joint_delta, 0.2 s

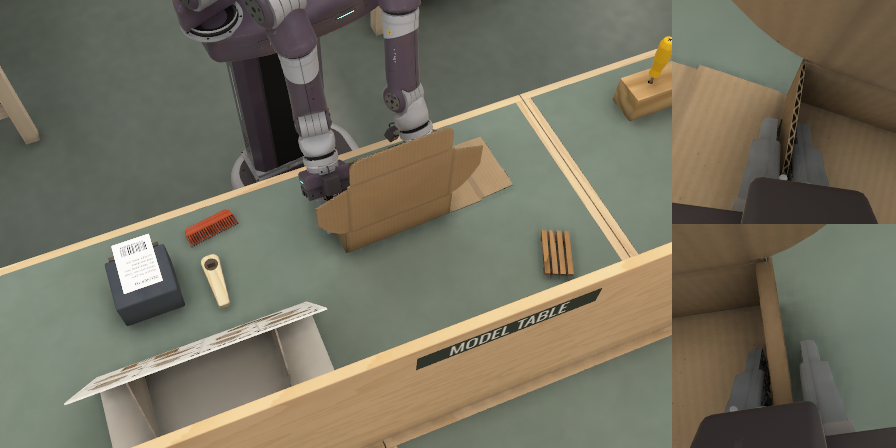R joints -16 29 64 80 32 -29 -15, 476 -132 28, 57 -11 -81, -6 -99 9, 26. L joints -19 25 80 56 -139 22 160, 508 92 25, 62 5 -79, 8 -100 0, 11. Torso joints 733. Base. Camera 1253 -465 1380, -49 21 -85, 46 89 -4

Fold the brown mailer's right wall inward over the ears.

R500519516479483470514505 L499449520527493503504508 T499
